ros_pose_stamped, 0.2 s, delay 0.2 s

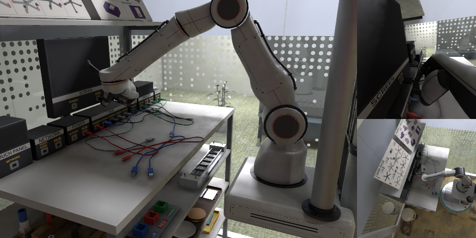R 752 -80 118, 67 -23 -71, -10 -97 22, 0, tips 25 55 154, 27 74 156, 9 64 89, -14 61 79, -31 60 72. Base. Camera 2 884 415, 39 -87 -30, -91 -41 -1
pose: {position: {x: 0.7525, y: -0.0804, z: 0.1177}, orientation: {x: 0.924, y: -0.008, z: 0.361, w: 0.123}}
gripper: {position: 0.0000}
thumb: {thumb_x: 0.0254, thumb_y: 0.0552, thumb_z: 0.1543}
index: {index_x: 0.0267, index_y: 0.0739, index_z: 0.1562}
middle: {middle_x: 0.0094, middle_y: 0.0643, middle_z: 0.0888}
ring: {ring_x: -0.0142, ring_y: 0.0607, ring_z: 0.0794}
little: {little_x: -0.0314, little_y: 0.0596, little_z: 0.0720}
base: {forward: 0.0000, left: 0.0000, turn_left: 0.000}

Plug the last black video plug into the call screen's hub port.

pose: {position: {x: 0.7554, y: -0.0803, z: 0.1176}, orientation: {x: 0.924, y: -0.008, z: 0.361, w: 0.123}}
gripper: {position: 0.0001}
thumb: {thumb_x: 0.0264, thumb_y: 0.0676, thumb_z: 0.1484}
index: {index_x: 0.0290, index_y: 0.0619, index_z: 0.1495}
middle: {middle_x: 0.0094, middle_y: 0.0642, middle_z: 0.0894}
ring: {ring_x: -0.0143, ring_y: 0.0603, ring_z: 0.0796}
little: {little_x: -0.0309, little_y: 0.0596, little_z: 0.0720}
base: {forward: 0.0001, left: 0.0000, turn_left: 0.000}
